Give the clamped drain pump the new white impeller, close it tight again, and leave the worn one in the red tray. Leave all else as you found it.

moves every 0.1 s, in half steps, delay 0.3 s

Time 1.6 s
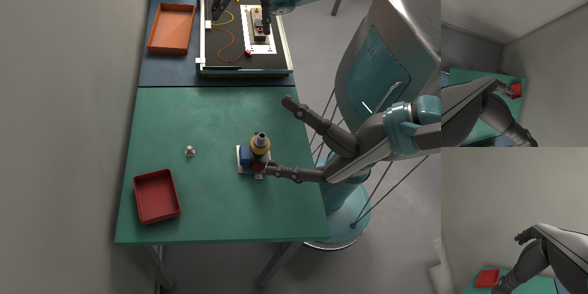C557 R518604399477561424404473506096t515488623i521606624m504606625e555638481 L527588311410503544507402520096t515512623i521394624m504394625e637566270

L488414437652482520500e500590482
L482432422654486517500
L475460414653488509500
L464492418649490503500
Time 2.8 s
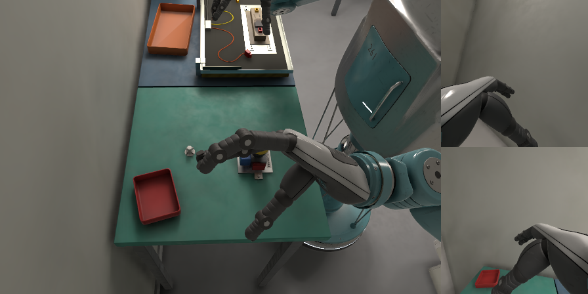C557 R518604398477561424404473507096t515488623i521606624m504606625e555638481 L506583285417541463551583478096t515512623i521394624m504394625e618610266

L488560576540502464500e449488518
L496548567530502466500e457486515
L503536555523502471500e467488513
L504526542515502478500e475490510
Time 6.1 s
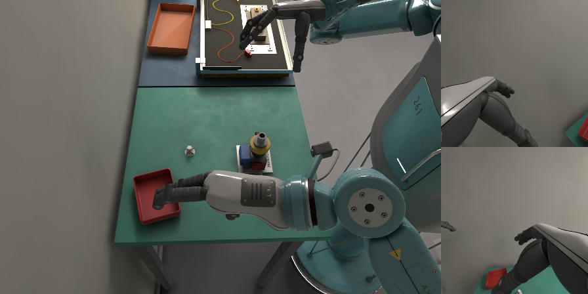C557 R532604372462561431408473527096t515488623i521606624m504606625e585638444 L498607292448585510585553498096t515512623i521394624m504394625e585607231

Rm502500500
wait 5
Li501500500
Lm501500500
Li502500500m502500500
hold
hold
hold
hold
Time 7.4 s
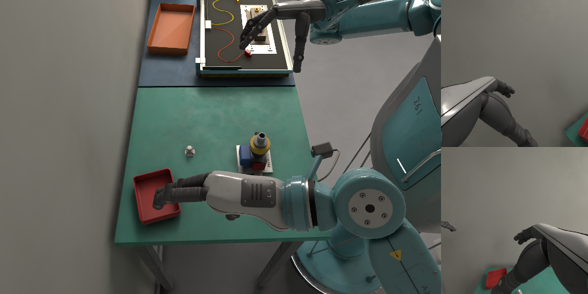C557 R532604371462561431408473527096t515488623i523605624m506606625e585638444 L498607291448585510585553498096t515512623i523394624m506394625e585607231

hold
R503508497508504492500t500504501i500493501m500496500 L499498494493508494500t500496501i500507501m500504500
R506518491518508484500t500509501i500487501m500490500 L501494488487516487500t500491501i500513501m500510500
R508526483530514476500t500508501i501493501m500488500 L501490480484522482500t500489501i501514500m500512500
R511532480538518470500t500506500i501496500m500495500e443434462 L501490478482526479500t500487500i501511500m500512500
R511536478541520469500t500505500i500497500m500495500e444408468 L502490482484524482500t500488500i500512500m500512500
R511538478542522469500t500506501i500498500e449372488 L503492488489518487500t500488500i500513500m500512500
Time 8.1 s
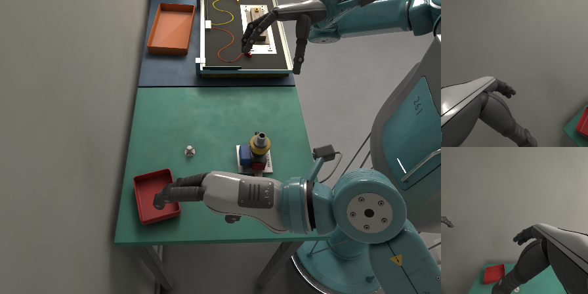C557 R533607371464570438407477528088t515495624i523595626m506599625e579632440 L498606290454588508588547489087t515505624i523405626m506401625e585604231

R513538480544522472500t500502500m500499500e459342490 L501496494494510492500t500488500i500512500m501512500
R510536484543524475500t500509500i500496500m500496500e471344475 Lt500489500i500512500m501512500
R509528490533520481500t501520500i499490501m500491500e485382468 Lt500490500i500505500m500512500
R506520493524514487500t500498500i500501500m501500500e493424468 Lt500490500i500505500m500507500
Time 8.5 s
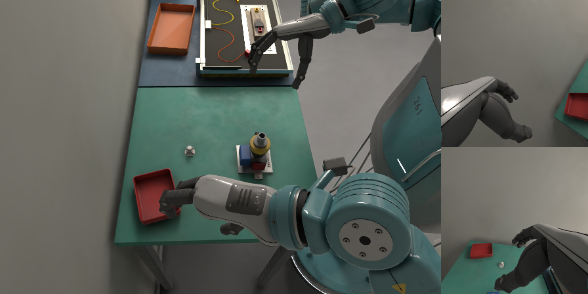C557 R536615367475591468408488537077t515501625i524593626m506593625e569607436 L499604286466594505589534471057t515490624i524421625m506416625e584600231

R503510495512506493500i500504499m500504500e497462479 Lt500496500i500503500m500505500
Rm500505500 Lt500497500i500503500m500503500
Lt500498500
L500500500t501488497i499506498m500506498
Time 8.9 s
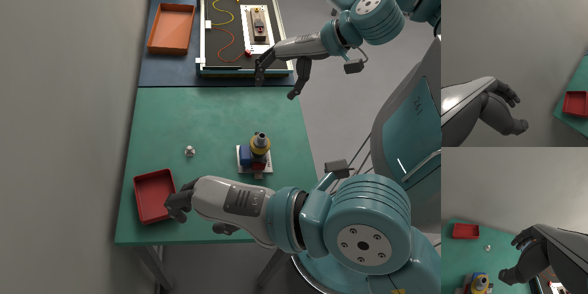C557 R537621366484598491412490547060t516513625i523587626m506588625e567590430 L499604286466594505589533470035t515479625i524429625m506429625e584600231

R500500500 Lt500498500i500501500m500501500
Li500499500
hold
hold
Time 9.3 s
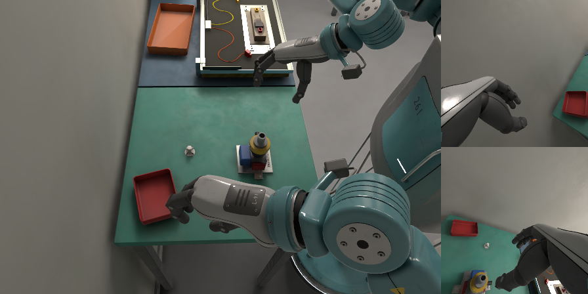C557 R538621365485599492412490547076t515502625i524592625m506592625e566589429 L499604286466594505589534470025t516473624i524433625m507433625e584600231

R500502500 L500504500
R498512500e496512499 L498514500e493524502
R498528500e494524501 L498528500e488548505
R498542501e490534500 L496542501e486562507
R498550501e489538502 L498550501e488564505
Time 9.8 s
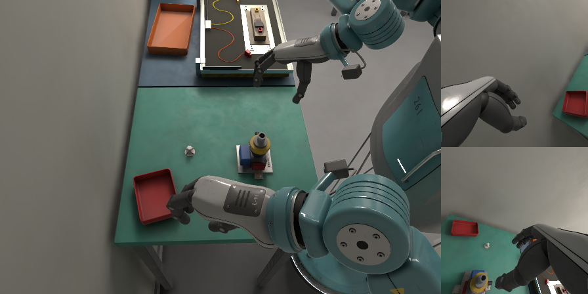C557 R538622365485598492412490547076t515502625i524592625m506592625e566590429 L499605286466594505589534470027t515474624i524433625m507433625e584602231

R500554500e489540502 L500554500e489564502
R500546500e488536499 L500548500e489558502
R500544500500500498500e488534499 L498546500e489556502
R500540500e488532499 L498540500e487550501
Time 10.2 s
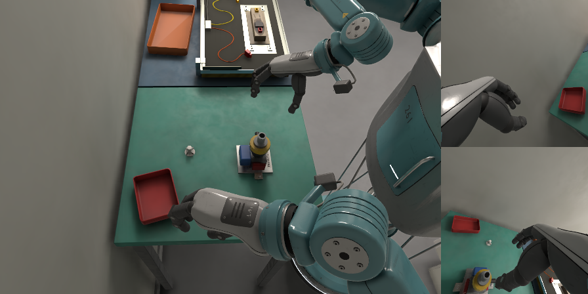C557 R537633365485599492412490547076t515502625i524592625m506592625e564598430 L499616286466594505589534470027t515474624i524433625m507433625e581615232

R500542500e488532499 L500542500e487552501
R500542500e486532499 L500542498500500498500e487554501
R498542500e486532499 L500544500e487554501
R500544500e486534499 L500542500e487554501
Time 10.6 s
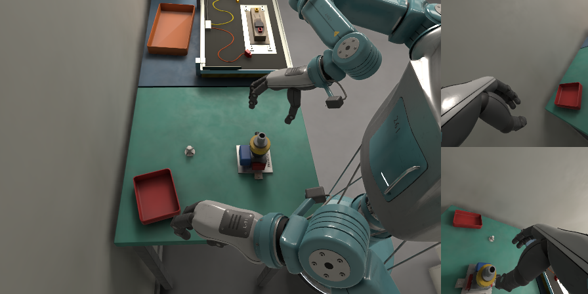C557 R537641366485599492412491547076t515502625i524592625m506592625e562603430 L498624286466594505589534470027t515474624i524433625m507433625e580624232

R502542500e486532499 L502542500e487554501
R502540500e486530497 L502538500e487554501
R502532499e486524497 L502532500500500502500e485550503
R502520499500500502500e489518495 L502518500e483542504
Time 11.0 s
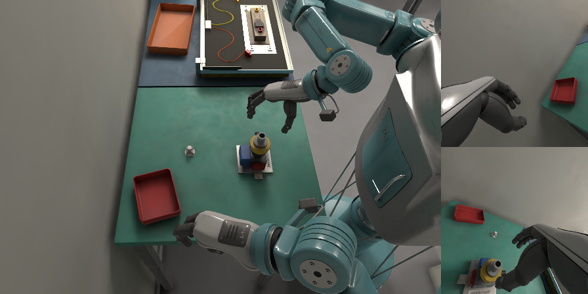C557 R537651366485599492412491547076t515502625i524592625m506592625e559610429 L498634286467594505590533470027t515474624i524433625m507433625e577636232

R502506500 Le488522505
L502498500
hold
hold
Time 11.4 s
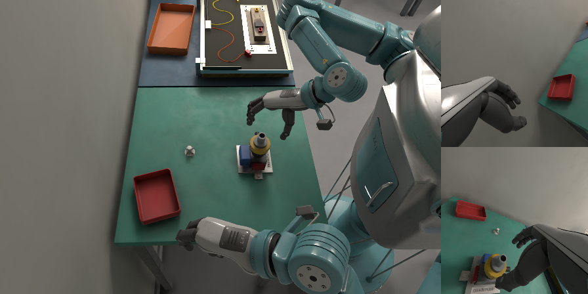C557 R537656365485599492412490547076t515502625i524592625m506592625e556616429 L499639286466594505589534470027t515474624i524433625m507433625e574647233

hold
R497510497499520494500t500501500i500499501m500499500e499484479
R495516495501540488500t500504500i500496501m500497500e498470458
R490526491502560482500t500501500i500499500m500499500e499462438
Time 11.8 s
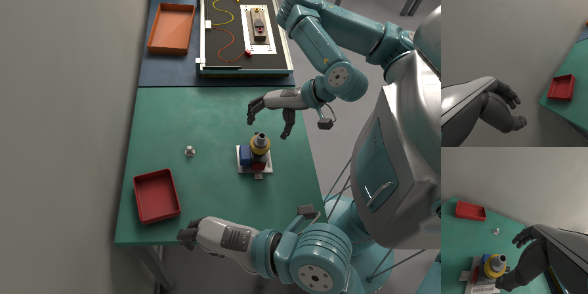C557 R537656365485598492412490547076t515502625i524592625m506592625e557616429 L499639286466594505589534470027t515474624i524433625m507433625e574647233

R487534493503576480500t500505500i500497500m500497500e499466426 L500502500
R491538494502580482500t500517500i500492500m500491499e503464427
R495538495503578488500t500502500i500499500m500498500e511462431 Le500500500
R497538497501572494500t500495499m500502500e510474441
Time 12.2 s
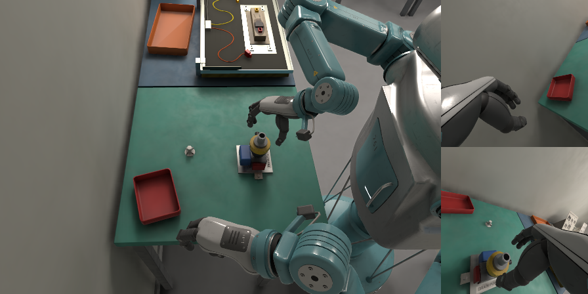C557 R536660364493600497432498573072t515504625i524590626m506591625e556611421 L499639286466594505589534470027t515474624i524433625m507433625e573647233

R496536499500564498500e503496453
R498532500500552498500e492522473
R500526500500538500500t500499500e488534489
R500516500500520500500e493522496
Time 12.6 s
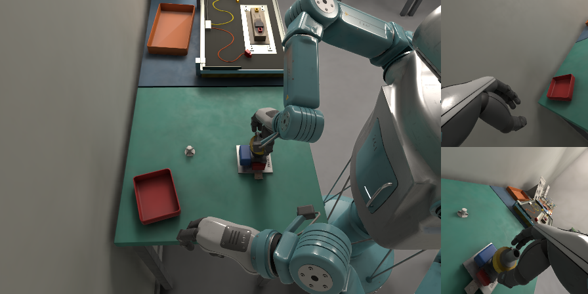C557 R535669364500600500487500599067t515506624i524588626m506588625e558604405 L499639286466594505589534470027t515474624i524433625m507433625e573648233

Re498506500
hold
R500500500500500500500
hold
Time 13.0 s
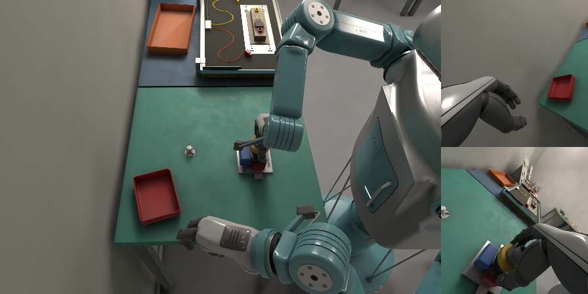C557 R535673364500600500505500600069t515505624i524589626m506589625e556608403 L499639286466594505589534470027t515474624i524433625m507433625e574647233

R502500500
hold
hold
hold
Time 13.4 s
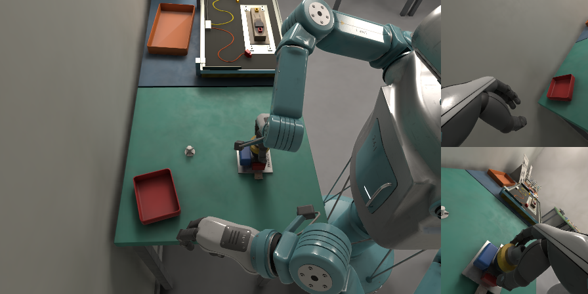C557 R535673364500600500505500600069t515505624i524589626m506589625e556608403 L499639286466594505589534470027t515474624i524433625m507433625e573648233

hold
R498500501t500502500m500499500
R497502503t500509500i500497500m500496500
R497502503t500503500i500499500m500498500
Rt500505500i500496500m500495500
Rt500504500i500496500m500495500
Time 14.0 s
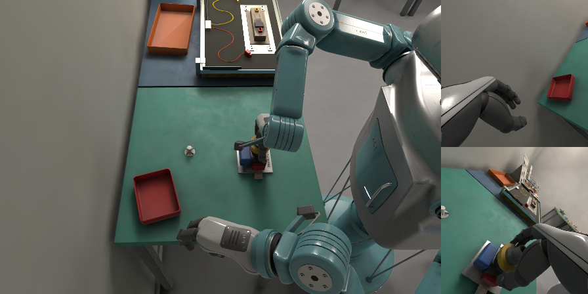C557 R535673364500600500505500600067t515506624i524588626m506588625e556609403 L499639286466594505589534470027t515474624i524433625m507433625e573648233

Ri500496500m500495500
Rt500499500i500496500m500495500
Ri500495500m500495500
Ri500495500m500495500
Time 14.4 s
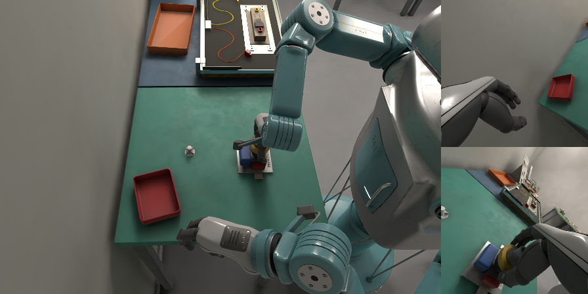C557 R535673364500600500505500600058t515512624i524585626m506583625e556609403 L499639286466594505589534470027t515474624i524433625m507433625e573648233

Ri500495500m500495500
Ri500495500m500501500
Ri500495500m500501500
Rt500512499i500495499m500494498
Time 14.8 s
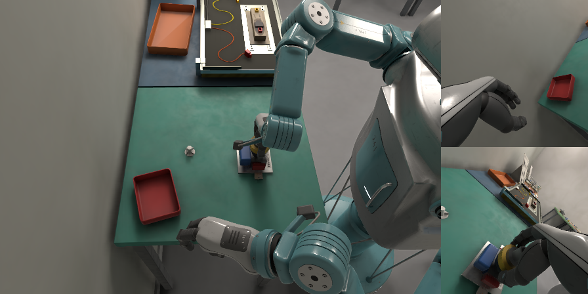C557 R535673364500600500505500600053t515511624i524579626m506578625e556609403 L499639286466594505589534470027t515474624i524433625m507433625e573648233

Rt502528495i499487497m500485496
Rt503542488i498479494m499479493
R500500498500496500500t503542487i498479494
R500500498500482500500t503543487i497477494m499478493
R500498498500464500500e509474506
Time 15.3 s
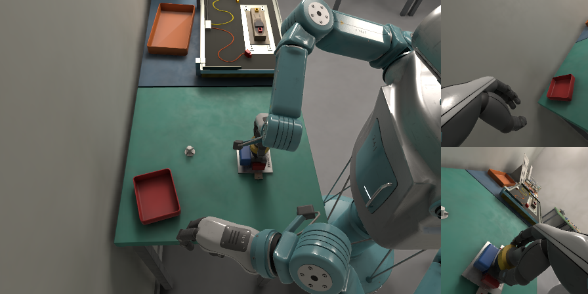C557 R535673364500600500505500600047t516514624i524575625m506576625e556609403 L499639286466594505589534470027t515474624i524433625m507433625e573648233

R500498500500444500500e521446505
R500500500500426500500t503543486
R502500500500410500500
R502500500500398498500
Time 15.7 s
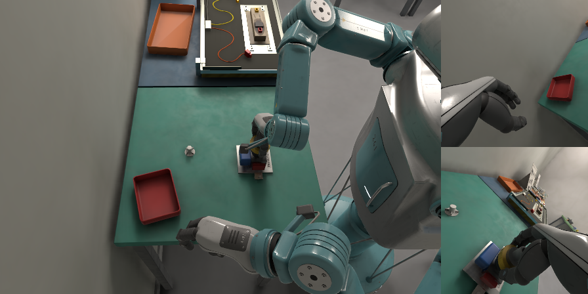C557 R535673364500600500487500599046t516514624i524575625m505576625e557607404 L499639286466594505589534470027t515474624i524433625m507433625e574647233

R502500500500392498500
R502500500500392500500
R502500500498392500500
R502500500499392498500e522512604
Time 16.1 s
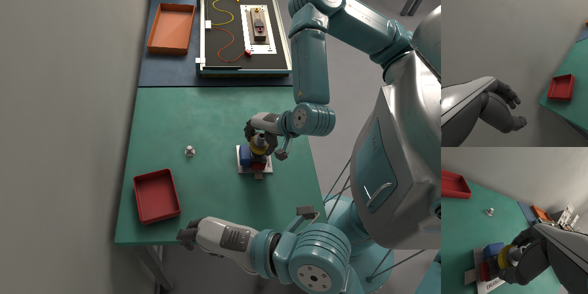C557 R535673364500600501428500569046t517514624i523575625m505575625e560599412 L499639286466594505589534470027t515474624i524433625m507433625e573648233

R504500501500392498500t501542486
R503500503500392500500e532526598
R503500503498398500500
R503500503499406498500e526524562
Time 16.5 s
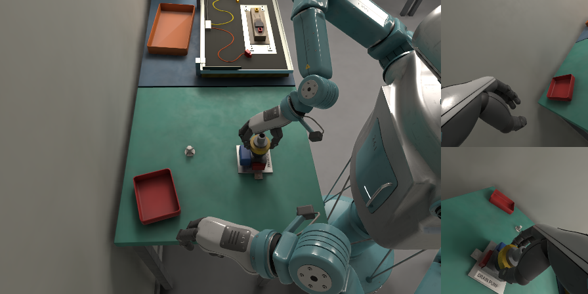C557 R535673364501600500400501497046t517515624i523575625m505576625e563600431 L499639286466594505589534470027t515474624i524433625m507433625e573647233

R503502505500414498500
R501500504500420500500
R501500504498424500500
R499500504499422498500t500541487m500477492e485572513
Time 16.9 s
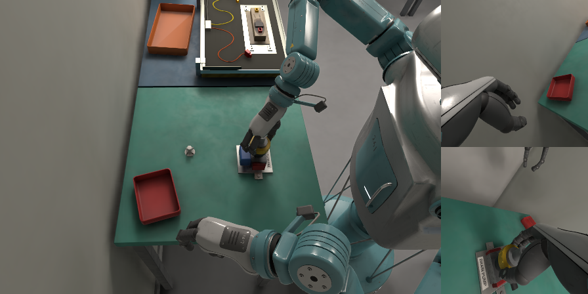C557 R535673364500600501427501432046t516515624i523576625m505576625e569605448 L499639286466594505589534470027t515474624i524433625m507433625e573648233

R499500504500418498500e473596500
R499500504500412498500
R499500506500404498500
R499500504500396498500
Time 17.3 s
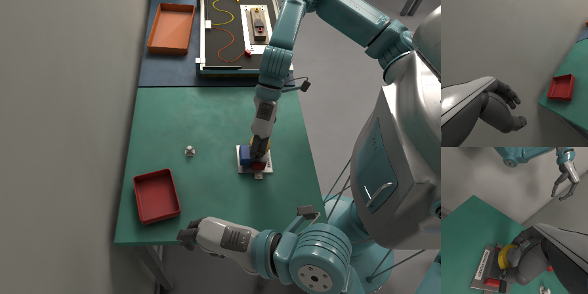C557 R535673364500600500476500403046t516515624i523576625m505576625e568615453 L499639286466594505589534470027t515474624i524433625m507433625e573647233

R497500503500392498500
R497500503500392500500e460510408
R497500503500392500500e466492401
R497500503502392500500
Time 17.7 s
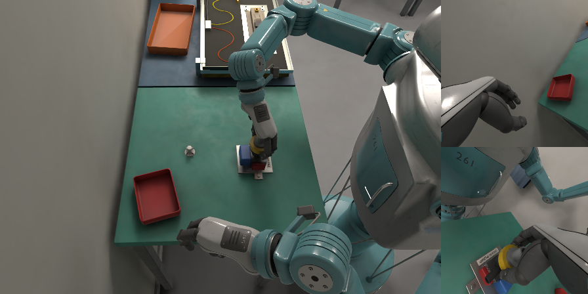C557 R535673364500600500546500411046t515515624i523576625m505576625e561628445 L499639286466594505589534470027t515474624i524433625m507433625e574647233

R498500501502392500500e477488398
R498500500502392500500e490466407
R498500500502392500500e498446413
R498500500502396500500e506444425
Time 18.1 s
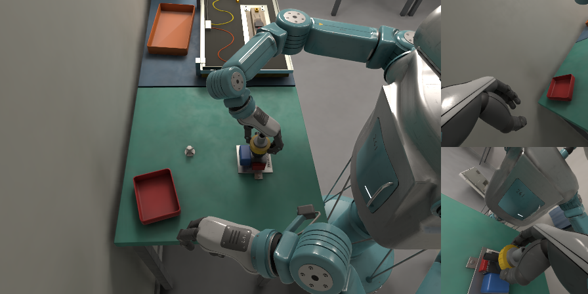C557 R535673364500600499595500470046t514515624i523575625m505576625e554629425 L499639286466594505589534470027t515474624i524433625m507433625e574647233

R498500500502412500500e507456444
R498500500502434500500t501528494i499484497m501484496e508466465
R500500500500464500500t500507499i500496499m500496499
R500500500500488500500t500499500i500501500m500501500
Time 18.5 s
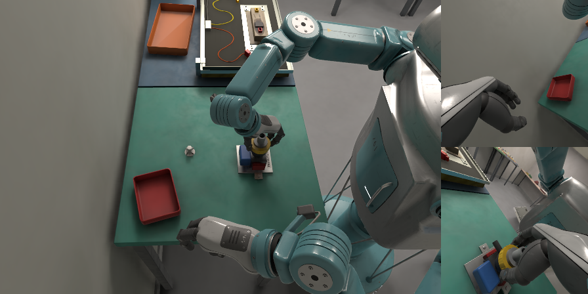C557 R535673364500600500590500544046t514515624i524575625m505576625e553620408 L499639286466594505589534470027t515474624i524433625m507433625e573647233

Rt500499500i499502500m499501500
Rt500499500i499502500m500502500
Rt500499500i500502500m500502500
Rt500495500i500506500m500506500
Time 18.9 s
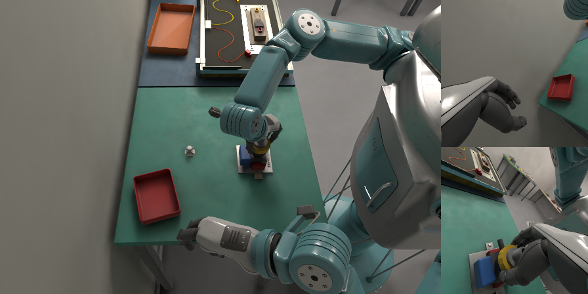C557 R535673364500600500578500563051t515512624i524578625m505578626e554616404 L499639286466594505589534470027t515474624i524433625m507433625e573647233

Rt500493500i500509500m500509500
Rt500496500i500506500m501506500
hold
R500500500500508500500t501501500
R500500500500532500500
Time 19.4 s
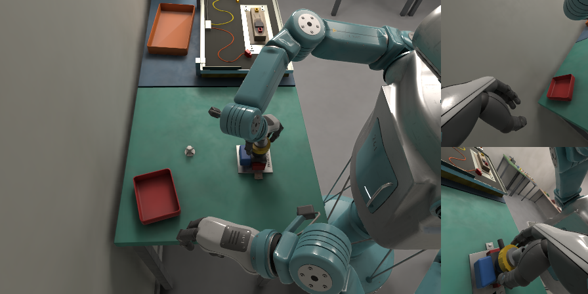C557 R535673364500600500578500563064t515507624i524585626m505586626e554616404 L499639286466594505589534470027t515474624i524433625m507433625e573647233

R500500500500560500500e497504520
R500500500500586500500
R500500500500602500500e500500560
R500500502500608500500
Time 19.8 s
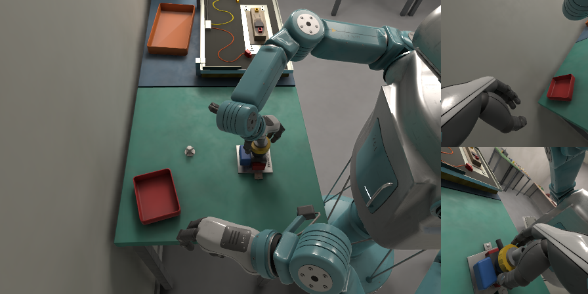C557 R535673364500600500590500544064t515507624i524586626m506587626e554617406 L499639286466594505589534470027t515474624i524433625m507433625e574647233

R500500502500608500500e508508593
R500500500500608500500
R500500500500610500500
R500498500500610502500e538476598
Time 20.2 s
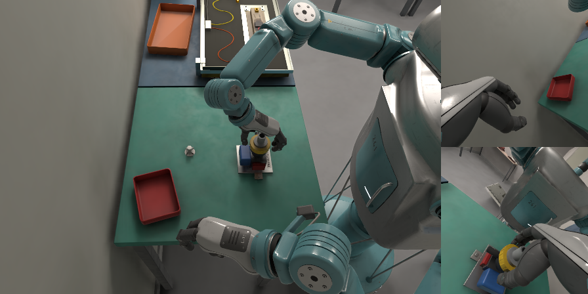C557 R535673364500600501595500469064t515507624i524586626m506587626e554618421 L499639286466594505589534470027t515474624i524433625m507433625e574647233

R500498500498608501500
R502500500498608501500e549448569
R502500500500608500500
R502498500500602500500e552402513
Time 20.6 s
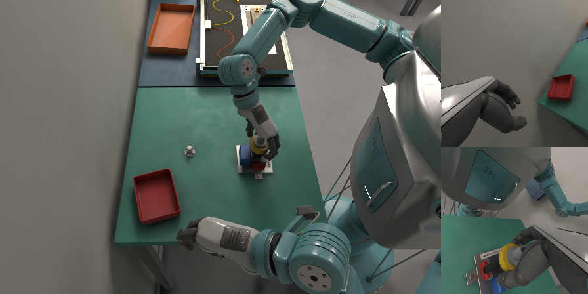C557 R535673364500600501552501414064t515507624i524586626m506587626e559616437 L499639286466594505589534470027t515474624i524433625m507433625e574647233

R500500498498594501500
R500500500498568501500
R502498499498542500500
R500500500500528500500
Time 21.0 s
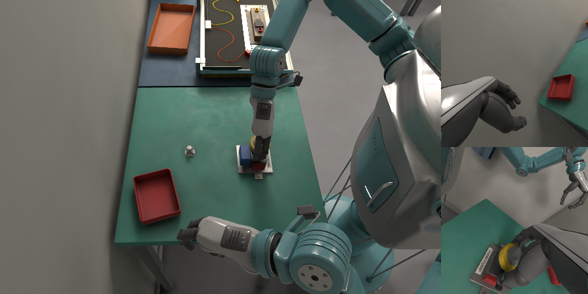C557 R535673364500600501470501405064t515507624i524586626m506587626e572594444 L499639286466594505589534470027t515474624i524433625m507433625e574647233

R498500500500526500500
R498498500502526500500e525452440
R500498500502524500500e519468455
R502500500500524500500e513480472
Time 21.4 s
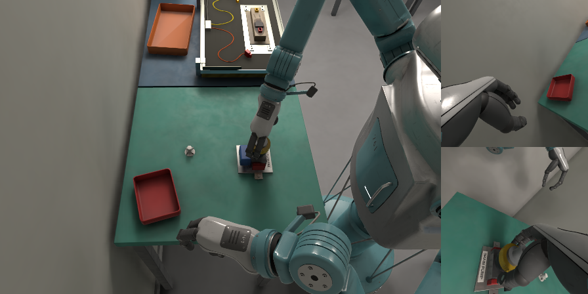C557 R535673364500600500448500414064t515507624i524586626m506587626e577583435 L499639286466594505589534470027t515474624i524433625m507433625e574647233

R502502500498526500500
R500500500500534500500e495508511
R498500500500558500500
R498500500500580500500e463544526
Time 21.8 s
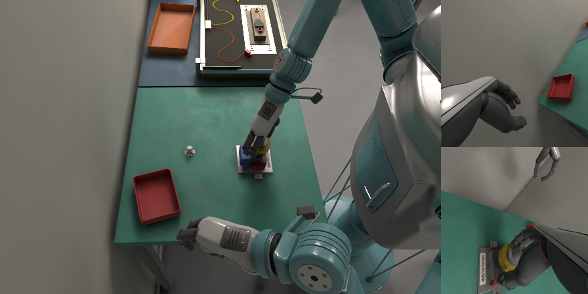C557 R535673364500600501432501427064t515507624i524586626m506587626e581575426 L499639286466594505589534470027t515474624i524433625m507433625e574647233

R498498500500596502500e451550507
R498498500500606502500e456532461
R498500500500610502500e456530436
R500500500502610500500e456536428
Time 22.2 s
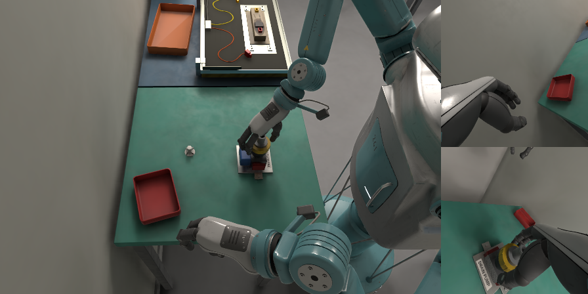C557 R535673364501600501407501463064t515507624i524586626m506587626e577580430 L499639286466594505589534470027t515474624i524433625m507433625e573647233

R501502502502610499500
R501502502502608500500
R500500500502594500500
R500500500500576500500
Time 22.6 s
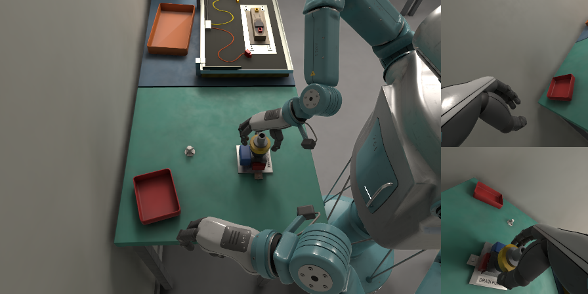C557 R535673364501600500413501550064t515507624i524586626m506587626e566589415 L499639286466594505589534470027t515474624i524433625m507433625e573647233

R500500500500546500500
R500500500502518500500
hold
hold
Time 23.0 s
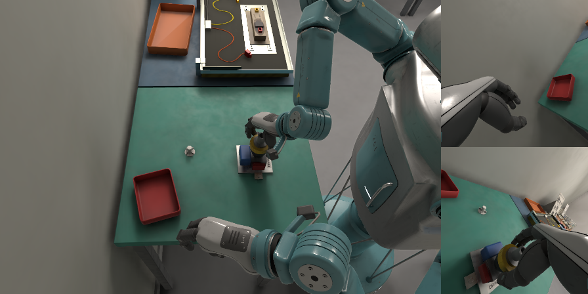C557 R535673364501600500451500587064t515507624i524586626m506587626e564592405 L499639286466594505589534470027t515474624i524433625m507433625e573647233

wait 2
Rt500505500i500496500m500495500
hold
Rt500505500i500495500m500495500
Rt500504500i500495500m500494500
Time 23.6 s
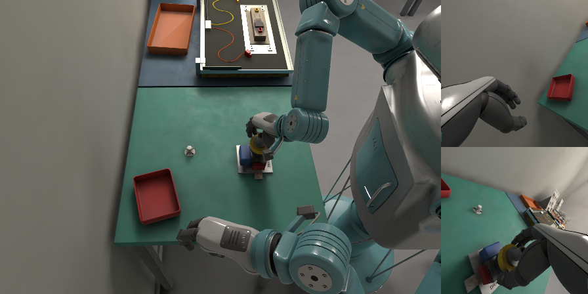C557 R535673364500600501454499589064t515507624i524586626m506586626e563593404 L499639286466594505589534470027t515474624i524433625m507433625e573647233

Rt500504500i500495500m500494500
Rt500499500i500495500m500494500
Rt500503500i500498500m500498499
Rt501520497i499491499m500491497
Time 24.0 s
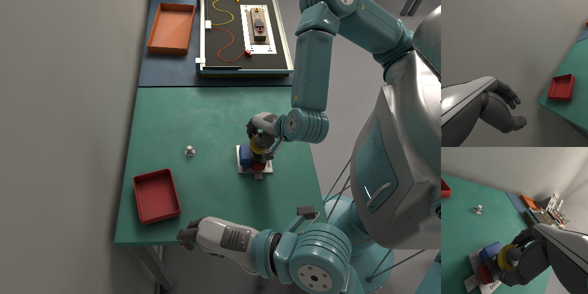C557 R535673364500600501454500589052t516512624i524579626m506579626e563593404 L499639286466594505589534470027t515474624i524433625m507433625e574647233

Rt502537491i499484497m499484495
Rt504543486i498480495m499480493
R500500500500490500500t504541487i498479495
R500500500498462500500t504543485i498477494m500478492
R500500502498434500500
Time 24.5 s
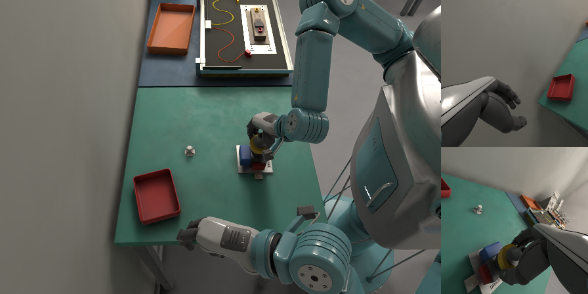C557 R535673364500600501454500589047t515515624i524577626m506576625e563593404 L499639286466594505589534470027t515474624i524433625m507433625e574647233

R500500502500410500500
R498500500500396500500
R500500500498392500500e514502596
R500500500498392500500
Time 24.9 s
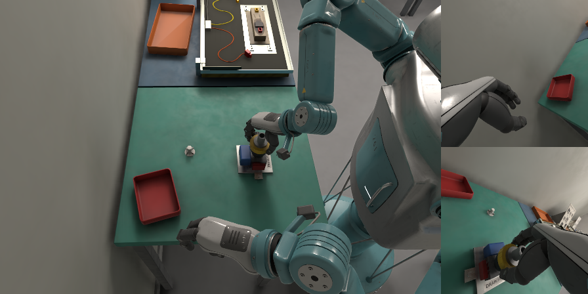C557 R535673364500600500427500568046t515515624i524577625m506576625e564592409 L499639286466594505589534470027t515474624i524433625m507433625e574647233

R500500500500392500500e522518604
R502500500500394500500
R502500500500402498500
R502502500500410498500e521510548
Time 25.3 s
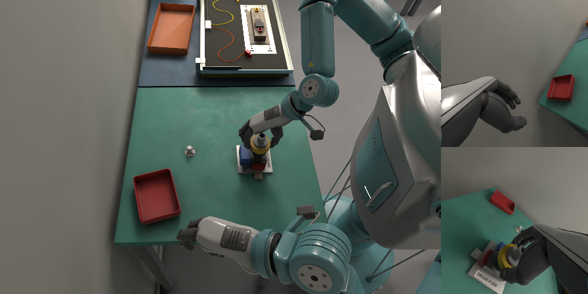C557 R535673364500600500400500496046t515516624i524577625m506576625e567592429 L499639286466594505589534470027t515474624i524433625m507433625e574647233

R502500500500420498500
R502500500500428500500
R502500500498432500500e488564534
R502500500499428498500e475604537 Le500500500
